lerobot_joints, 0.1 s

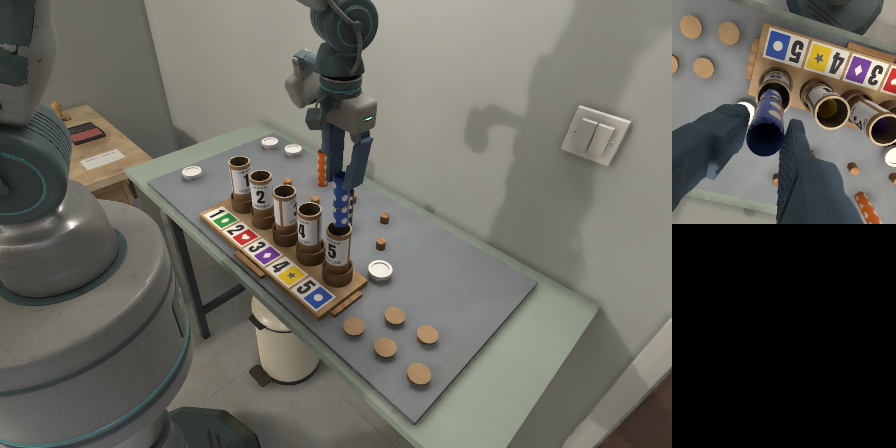R joints 3 17 120 0 43 -21, 470 -22 274, -1 0 -100, -31 95 0, 28. Torso joints 326. Base. Camera 191 -571 667, 35 69 -63, 90 -43 3
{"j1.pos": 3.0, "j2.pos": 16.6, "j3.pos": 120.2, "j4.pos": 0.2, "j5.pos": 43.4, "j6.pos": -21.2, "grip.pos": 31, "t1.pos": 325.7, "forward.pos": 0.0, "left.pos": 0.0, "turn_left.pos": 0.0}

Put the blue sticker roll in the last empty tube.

{"j1.pos": 3.2, "j2.pos": 19.1, "j3.pos": 121.1, "j4.pos": 0.9, "j5.pos": 40.3, "j6.pos": -21.9, "grip.pos": 29, "t1.pos": 325.6, "forward.pos": -0.1, "left.pos": 0.2, "turn_left.pos": 0.0}
